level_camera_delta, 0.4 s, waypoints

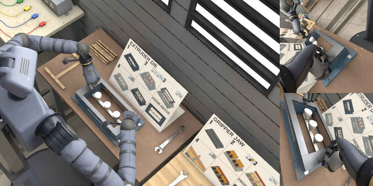R 31 1757 809, -1 100 -1, 12 1 99, 4, tips 18 33 106, 18 61 108, 7 43 65, -9 41 58, -21 40 52. L -167 1758 1031, 1 100 1, -43 0 90, 4, tips 18 -33 106, 18 -60 107, 7 -44 64, -10 -41 57, -21 -41 52. Base. Camera 2677, 5 87 49, 100 -6 0

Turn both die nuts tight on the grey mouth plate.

R502499498500595498496t500505497i501492496m500501498r499502498l500501499 L500500496500594501496t500494497i501507496m500499498r499498499l500500499 B500500500
